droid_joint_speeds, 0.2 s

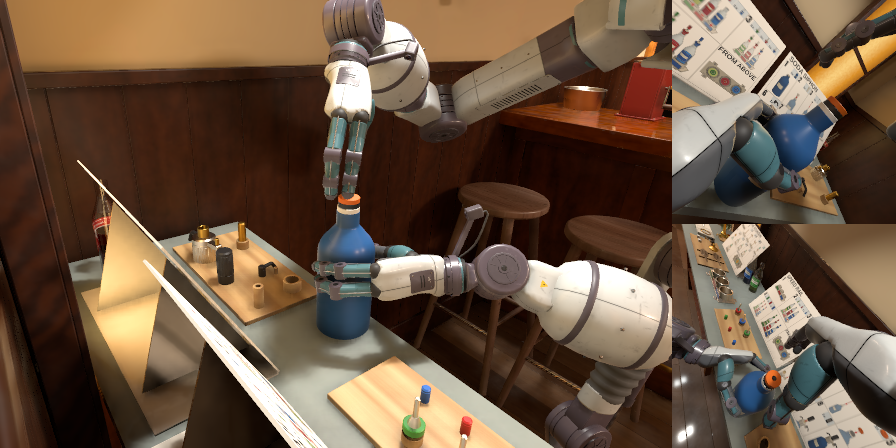R joints 38 51 -17 118 78 -82 -21, 574 -251 287, 3 1 -100, 50 87 3, 119, tips 21 -12 152, 30 128 154, 6 130 155. L joints 9 -2 -41 102 -42 -26 123, 572 -254 129, 47 -87 -17, -88 -47 0, 88, tips 22 -6 153, 31 -113 155, 7 -114 154. Torso joints 554. Base. Camera 845 367 498, -35 -85 -40, -93 36 3

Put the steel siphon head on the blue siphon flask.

[0.10, 0.03, 0.03, -0.06, 0.04, -0.06, 0.05, 0.16, 0.000, 0.034, 0.001, 0.000, -0.033, 0.002, 0.000, -0.036, 0.000, 0.00, 0.00, 0.00, 0.00, 0.00, 0.00, 0.00, 0.39, 0.000, 0.000, 0.000, 0.000, 0.000, 0.000, 0.000, 0.000, 0.000, 0.000, 0.000, 0.000, 0.00]
